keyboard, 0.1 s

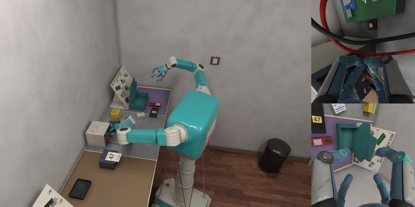R 17 928 1684, -64 74 22, -47 -60 65, 69, tips 0 -42 123, 41 0 123, 0 41 123, -41 0 123. L -334 1259 1325, -73 68 12, 64 60 48, 1, tips 0 10 119, 6 0 118, 0 -4 117, -21 0 124. Base. Camera 1319, 1 59 81, 100 -2 0

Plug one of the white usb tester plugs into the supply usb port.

L> a1 x1
